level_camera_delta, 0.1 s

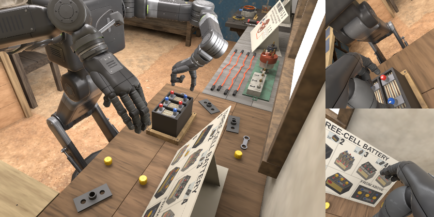R -79 331 420, 0 100 0, 81 0 -58, 96, tips 15 -12 123, 21 106 124, 4 106 125, -13 107 122, -28 104 102. L 86 501 814, -1 100 0, 90 0 -43, 44, tips 15 -6 125, 15 -86 125, 6 -44 74, -10 -40 66, -21 -39 59. Base. Camera 671, 1 61 80, 100 -2 0

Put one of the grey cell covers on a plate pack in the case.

R501500500500500500500 L527497515500485500486t500490500i500512500m500500500r500500500l501500500 B500500500
